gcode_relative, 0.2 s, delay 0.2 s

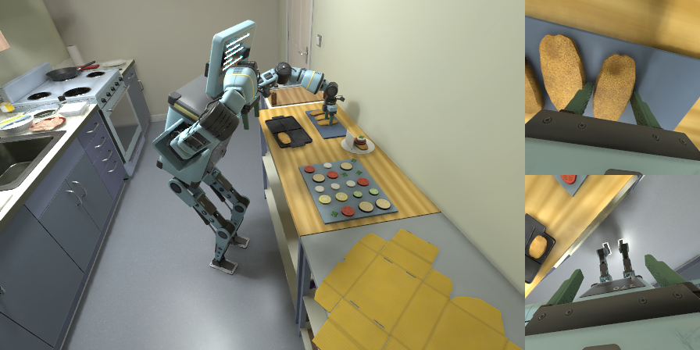R 296 -45 306, 0 0 -100, 0 -100 0, 110. L 549 569 27, 0 -1 -100, 49 -87 1, 67. Base. Camera 725 -986 823, -30 72 -62, 94 35 -6

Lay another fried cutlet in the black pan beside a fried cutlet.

T2 G91 G1 X0.0 Y0.0 Z0.0 A-0.2 B-0.2 C0.0 S64.2
